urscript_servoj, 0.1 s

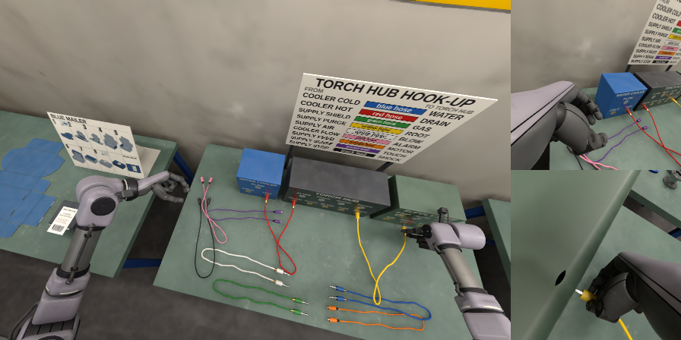R joints -11 51 76 46 -65 99, 331 -640 55, 24 45 -86, -20 -84 -50, 8, tips 14 33 124, 21 57 126, 5 55 125, -12 41 57, -27 39 52. L joints 0 42 122 77 -74 27, 422 243 278, -29 -63 -72, -95 27 14, 23, tips 15 -28 124, 22 -66 125, 5 -66 125, -11 -40 66, -27 -38 59. Torso joints 631. Base. Head 0 64. Camera 222 0 873, 44 0 -90, 0 -100 0
servoj([-0.1939, 0.8920, 1.3197, 0.8014, -1.1291, 1.7259]) # right
rq_move(234) # right
set_thumb([0.014, 0.033, 0.124]) # right
set_index([0.021, 0.057, 0.126]) # right
set_middle([0.005, 0.055, 0.125]) # right
set_ring([-0.012, 0.041, 0.057]) # right
set_little([-0.027, 0.039, 0.052]) # right
servoj([-0.0017, 0.7377, 2.1356, 1.3434, -1.2947, 0.4775]) # left
rq_move(194) # left
set_thumb([0.015, -0.028, 0.124]) # left
set_index([0.022, -0.066, 0.125]) # left
set_middle([0.005, -0.066, 0.125]) # left
set_ring([-0.011, -0.040, 0.066]) # left
set_little([-0.027, -0.038, 0.059]) # left
set_torso([0.631])
set_base([0.000, 0.000, 0.0000])
set_head([0.0003, 1.1159])

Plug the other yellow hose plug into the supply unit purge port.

servoj([-0.1909, 0.8905, 1.3186, 0.7986, -1.1294, 1.7249]) # right
rq_move(255) # right
set_thumb([0.020, 0.070, 0.106]) # right
set_index([0.019, 0.035, 0.117]) # right
set_middle([0.005, 0.037, 0.116]) # right
set_ring([-0.012, 0.043, 0.056]) # right
set_little([-0.027, 0.040, 0.051]) # right
servoj([-0.0007, 0.7374, 2.1348, 1.3435, -1.2952, 0.4772]) # left
set_base([0.000, 0.000, 0.0006])
set_head([0.0015, 1.1158])
